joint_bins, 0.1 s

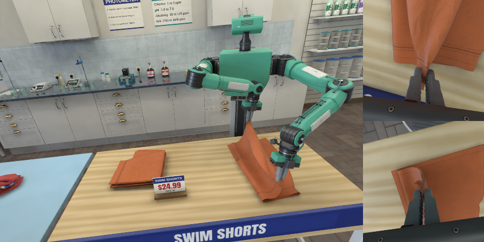R joints 94 2 -106 123 -94 82 -79, 322 47 182, 5 -12 -99, -32 94 -13, 4. L joints 81 30 -100 73 83 -60 65, 737 180 97, 20 -12 -97, -32 93 -19, 8. Torso joints 705. Base. Camera 1474 -4 741, -85 -29 -44, -29 95 -8

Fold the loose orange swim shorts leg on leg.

126 121 125 124 126 130 130 0 125 132 130 130 128 135 128 19 128 128 128 128
